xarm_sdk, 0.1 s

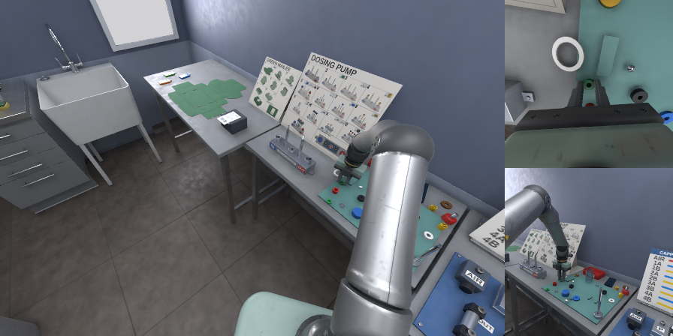R 659 -81 17, 0 0 -100, -43 -90 0, 21. Base. Camera 9 169 729, 65 17 -74, 25 -97 0
arm.set_servo_cartesian([658.9, -81.1, 16.8, 179.9, 0.1, -25.4])
arm.set_gripper_position(161)
base.move(0.0, 0.0, 0.0)

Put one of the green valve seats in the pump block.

arm.set_servo_cartesian([659.2, -80.5, 25.3, 179.9, 0.0, -25.4])
arm.set_gripper_position(124)
base.move(-0.1, 0.0, 0.0)
